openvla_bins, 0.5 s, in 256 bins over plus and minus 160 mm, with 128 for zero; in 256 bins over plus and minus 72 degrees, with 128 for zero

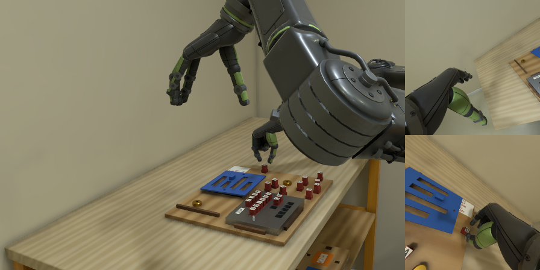R 196 74 1360, 6 96 28, -78 -13 61, 11, tips 15 29 124, 15 65 125, 7 43 74, -10 41 66, -21 39 60. L 16 -65 756, 5 96 27, 91 6 -41, 96, tips 15 12 123, 21 -106 124, 4 -106 125, -13 -107 122, -28 -104 102. Base. Camera 515, -5 -96 -27

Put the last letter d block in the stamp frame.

127 144 131 127 128 129 19 128 131 128 128 124 128 128 128 128 128 128 128 128 128 128 128 128 128 128 128 128 255 128 128 128 128 128 128 128 128 128 128 128 128 128 128 128 128 128 128
